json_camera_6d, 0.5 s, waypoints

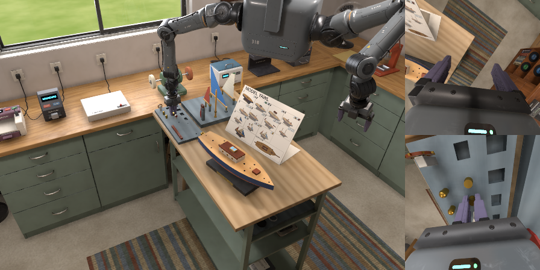R -188 -142 2164, -1 80 61, 89 -27 37, 14. L 604 -50 1350, 20 57 80, 77 41 -49, 94. Base. Camera 1237, 0 -79 -61
{"right": {"position": [-0.188, -0.142, 2.164], "rotation": [-0.459, -0.540, 0.705, 0.889, -0.274, 0.368], "gripper": 0.014}, "left": {"position": [0.604, -0.050, 1.350], "rotation": [0.609, -0.707, 0.359, 0.768, 0.413, -0.488], "gripper": 0.094}, "base": [0.000, 0.000, 0.000]}

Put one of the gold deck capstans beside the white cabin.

{"right": {"position": [-0.169, -0.170, 2.112], "rotation": [-0.462, -0.539, 0.704, 0.887, -0.278, 0.369], "gripper": 0.000}, "left": {"position": [0.604, -0.050, 1.350], "rotation": [0.609, -0.706, 0.361, 0.768, 0.413, -0.488], "gripper": 0.094}, "base": [0.000, 0.000, 0.000]}
